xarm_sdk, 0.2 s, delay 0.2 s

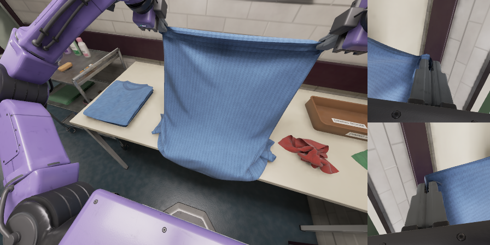R 589 -223 416, 77 -1 -63, -63 0 -77, 4. L 590 240 416, 77 0 -63, 63 0 77, 4. Base. Head 17 52. Camera 123 22 556, 59 18 -78, 29 -96 0
right.set_servo_cartesian([589.3, -222.9, 416.2, -129.2, -0.4, -90.1])
right.set_gripper_position(33)
left.set_servo_cartesian([590.2, 239.6, 416.1, 129.3, -0.1, 90.1])
left.set_gripper_position(39)
base.move(0.0, 0.0, 0.0)
head.move(17.1, 51.5)

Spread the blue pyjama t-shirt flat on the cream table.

right.set_servo_cartesian([645.6, -223.5, 362.0, -130.7, -0.1, -90.0])
right.set_gripper_position(0)
left.set_servo_cartesian([646.6, 239.5, 361.6, 130.8, 0.0, 90.1])
left.set_gripper_position(0)
base.move(-0.1, 0.0, 0.0)
